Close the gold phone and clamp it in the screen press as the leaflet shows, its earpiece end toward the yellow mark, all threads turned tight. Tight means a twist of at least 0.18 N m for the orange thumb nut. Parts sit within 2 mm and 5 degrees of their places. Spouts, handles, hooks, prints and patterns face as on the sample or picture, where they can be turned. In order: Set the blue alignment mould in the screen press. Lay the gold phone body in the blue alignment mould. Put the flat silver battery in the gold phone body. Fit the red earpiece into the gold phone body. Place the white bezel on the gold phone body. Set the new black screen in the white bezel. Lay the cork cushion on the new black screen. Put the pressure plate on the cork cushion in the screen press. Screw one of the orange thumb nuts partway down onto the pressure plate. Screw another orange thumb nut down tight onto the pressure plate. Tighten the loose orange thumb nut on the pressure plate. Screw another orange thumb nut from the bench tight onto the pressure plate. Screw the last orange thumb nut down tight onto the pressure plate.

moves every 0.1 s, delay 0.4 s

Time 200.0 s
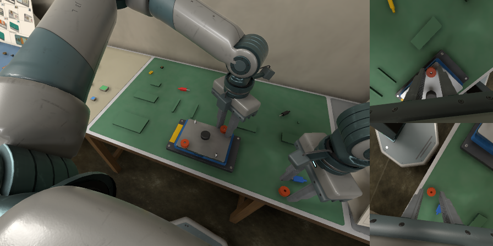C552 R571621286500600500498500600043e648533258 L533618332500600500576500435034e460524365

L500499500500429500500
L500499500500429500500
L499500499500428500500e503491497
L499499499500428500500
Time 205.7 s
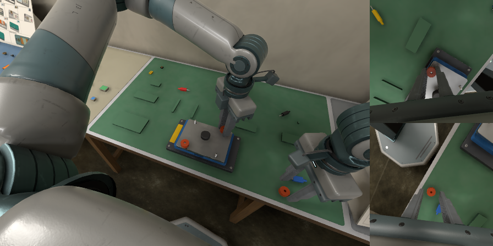C552 R571621286500600500498500600043e648533258 L533619332500600500503500400024e460526366

hold
hold
L499499499500503500510
L499499499500503500508
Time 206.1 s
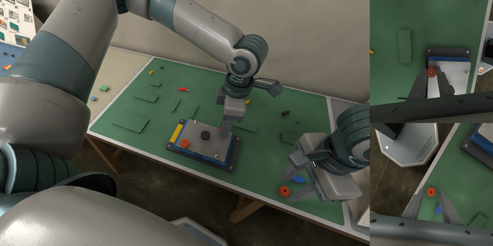C552 R571621286500600500498500600043e648534258 L533619332500600500480500402025e460527366

hold
hold
hold
L499497500500499500500
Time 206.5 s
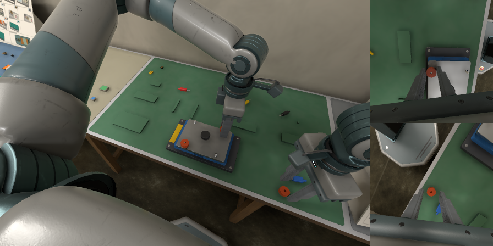C552 R571621286500600500498500600043e648534258 L533619332500600500478500402033e460527366

L499493500500496500500
L500484501500488500500
L502476503500479500510e497483496
L506474510500466500500e498481495
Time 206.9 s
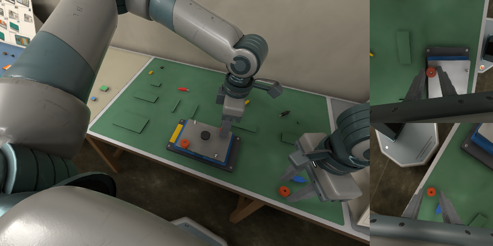C552 R571621286500600500498500600043e648534258 L533618332500600500478500403033e459527366

L511477520501456500500e500482495
L517484531500449500500e505489496
L522491540500446500500e508495498
L525496546500444500500e511499499
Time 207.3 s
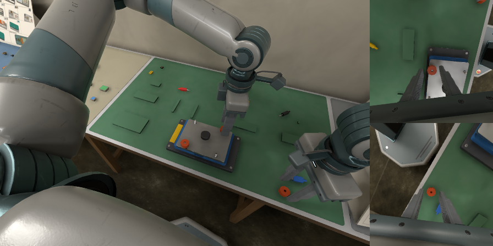C552 R571621286500600500498500600043e648534258 L534613333500600500497500400043e459523365

L526499548501443500500e515501499
L526499549501443500500e518501498
L526499549501443500500e521500497
L526499549501444499500e523502497
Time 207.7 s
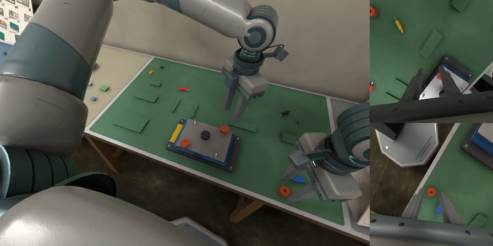C552 R571621286500600500498500600043e648533258 L540609344500600499552499415043e460520364

L526499549501444499500e525503497
L526499549501444499500e528504496
L526499549501443500500
L526499549501443500500
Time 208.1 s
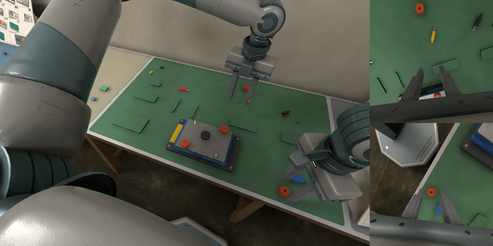C552 R571621286500600500498500600043e648533258 L550609362500600499595500470043e466520363

L526499548501443500500e538511493
L526500548501445500500e540513491
L524502545501448500500e541516490
L520508537501457500500e536520491
